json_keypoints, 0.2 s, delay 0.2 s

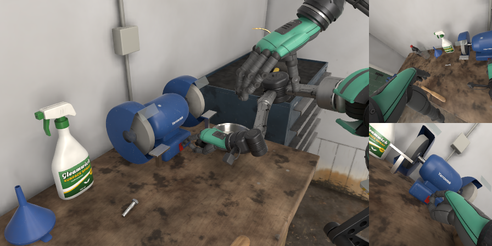R 533 -336 896, 36 -41 -84, 57 -62 54, 0, tips 33 78 95, 27 100 124, 5 40 64, -10 38 59, -22 38 55. L 457 -43 1232, 0 -1 -100, -100 0 0, 96, tips 15 12 123, 21 -106 124, 4 -106 125, -13 -107 122, -28 -104 102. Camera 717 466 1444, -16 -87 -47, -98 18 -1
{"right": {"points": [489.9, -287.0, 996.6, 527.4, -329.9, 890.4, 538.7, -342.3, 901.3], "thumb": [32.6, 78.0, 94.9], "index": [27.3, 99.9, 124.2], "middle": [5.4, 40.1, 63.9], "ring": [-9.9, 38.0, 58.9], "little": [-22.0, 37.8, 54.5]}, "left": {"points": [457.0, -41.6, 1351.6, 399.3, -42.5, 1231.4, 515.3, -42.5, 1231.7], "thumb": [15.1, 12.0, 123.1], "index": [21.1, -105.7, 124.2], "middle": [4.0, -106.2, 125.3], "ring": [-12.5, -106.9, 121.5], "little": [-28.1, -104.4, 102.2]}}

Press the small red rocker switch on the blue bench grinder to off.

{"right": {"points": [487.2, -286.6, 996.1, 521.6, -326.9, 888.0, 533.1, -339.7, 898.2], "thumb": [33.3, 78.5, 95.1], "index": [31.0, 126.2, 113.1], "middle": [5.4, 39.9, 64.1], "ring": [-9.9, 37.6, 59.1], "little": [-21.7, 37.7, 54.7]}, "left": {"points": [459.5, -44.1, 1350.6, 401.6, -44.7, 1230.5, 517.6, -44.7, 1230.6]}}
